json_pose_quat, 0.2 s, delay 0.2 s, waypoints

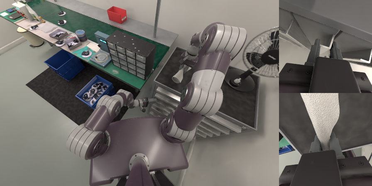R 433 -381 375, -2 1 -100, -74 -67 1, 23. L 361 -210 66, 5 -99 -13, 14 -12 98, 28. Base. Camera 7 -12 930, 47 -7 -88, -15 -99 0
{"right": {"position": [0.433, -0.381, 0.375], "rotation": [0.001, -0.914, 0.405, 0.014], "gripper": 0.023}, "left": {"position": [0.361, -0.210, 0.066], "rotation": [0.660, 0.748, 0.069, -0.027], "gripper": 0.028}, "base": [0.000, 0.000, 0.000]}

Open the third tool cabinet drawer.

{"right": {"position": [0.415, -0.358, 0.375], "rotation": [0.004, -0.899, 0.436, 0.033], "gripper": 0.019}, "left": {"position": [0.365, -0.213, 0.065], "rotation": [0.657, 0.750, 0.071, -0.024], "gripper": 0.000}}
